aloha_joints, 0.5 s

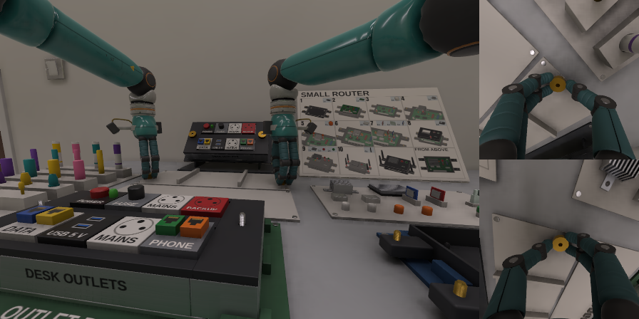R joints 118 25 -76 37 92 -92 -159, 655 -41 19, -5 -1 -100, -95 -29 5, 17, tips 0 -18 147, 12 17 148, -12 16 148. L joints 123 55 -110 46 -58 79 53, 672 311 19, -3 -3 -100, 76 65 -5, 18, tips 0 18 147, 12 -17 147, -12 -17 148. Torso joints 359. Base. Camera 184 10 134, 98 11 -16, 11 -99 0
[2.142, 0.951, -1.915, 0.811, -1.014, 1.372, 0.923, 0.14, 0.000, 0.018, 0.147, 0.012, -0.017, 0.147, -0.012, -0.017, 0.148, 2.059, 0.429, -1.322, 0.653, 1.611, -1.609, -2.771, 0.14, 0.000, -0.018, 0.147, 0.012, 0.017, 0.148, -0.012, 0.016, 0.148, 0.359, 0.000, 0.000, 0.000]

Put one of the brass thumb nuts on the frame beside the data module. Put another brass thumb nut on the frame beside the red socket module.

[2.175, 0.968, -1.916, 0.833, -1.020, 1.397, 0.941, 0.01, 0.000, 0.006, 0.140, 0.012, -0.009, 0.143, -0.012, -0.008, 0.143, 2.082, 0.448, -1.309, 0.681, 1.615, -1.640, -2.759, 0.01, 0.000, -0.005, 0.141, 0.012, 0.008, 0.144, -0.012, 0.009, 0.144, 0.359, 0.000, 0.000, 0.000]
